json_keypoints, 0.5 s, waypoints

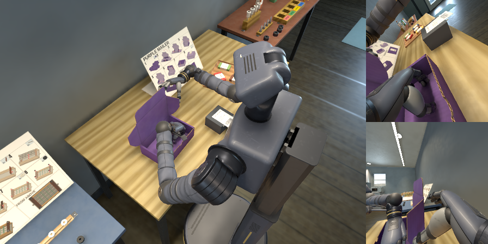R 529 -211 193, -29 84 -47, 58 54 60, 96, tips 15 -12 123, 21 106 124, 4 106 125, -13 106 122, -28 103 103. L 422 -120 17, 0 0 -100, -3 100 0, 51, tips 15 -15 124, 24 -83 125, 6 -78 125, -10 -41 64, -21 -39 58. Base. Camera -32 545 1161, 34 -53 -78, -85 -53 0
{"right": {"points": [563.8, -311.6, 248.8, 494.8, -242.7, 157.9, 562.6, -179.9, 228.0], "thumb": [15.1, -11.8, 123.0], "index": [20.9, 105.7, 124.0], "middle": [3.7, 106.2, 125.3], "ring": [-12.7, 106.1, 122.1], "little": [-27.8, 102.5, 103.3]}, "left": {"points": [421.2, -120.2, 136.9, 420.4, -85.0, 16.8, 422.8, -155.8, 16.9], "thumb": [14.6, -14.6, 123.8], "index": [23.7, -82.9, 125.0], "middle": [6.4, -78.0, 124.7], "ring": [-9.9, -40.6, 64.4], "little": [-21.0, -39.2, 58.0]}, "base": [0.0, 0.0, 0.000]}

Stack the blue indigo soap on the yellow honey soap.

{"right": {"points": [557.2, -363.6, 247.5, 496.4, -287.1, 163.3, 553.8, -237.7, 219.7], "thumb": [15.1, 4.4, 124.2], "index": [20.9, 89.9, 125.1], "middle": [3.7, 94.1, 125.3], "ring": [-12.7, 95.3, 121.1], "little": [-27.7, 93.4, 107.7]}, "left": {"points": [420.5, -113.9, 135.7, 418.9, -76.0, 15.7, 421.3, -152.3, 15.8], "thumb": [14.7, -10.8, 123.8], "index": [23.7, -83.0, 126.0], "middle": [6.4, -83.2, 124.8], "ring": [-9.9, -40.6, 65.4], "little": [-21.0, -39.2, 59.0]}}
